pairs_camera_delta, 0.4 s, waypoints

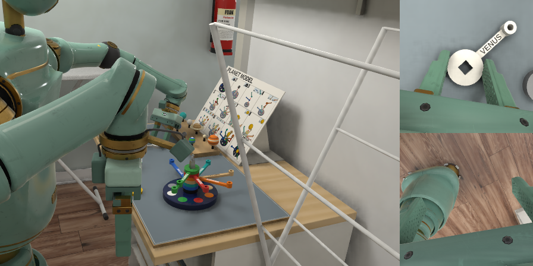R -116 139 607, -7 93 36, 14 37 -92, 110. L -157 36 1473, -34 94 -9, -83 -25 49, 42. Base. Camera 601, 7 -93 -36

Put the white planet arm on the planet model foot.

R: position x=+0 y=+0 z=+0 | L: position x=+3 y=-12 z=-11 rotation rx=+0.0 ry=-0.1 rz=+0.0 grip=-10 | base forward=+0 left=+0 turn_left=+0.0
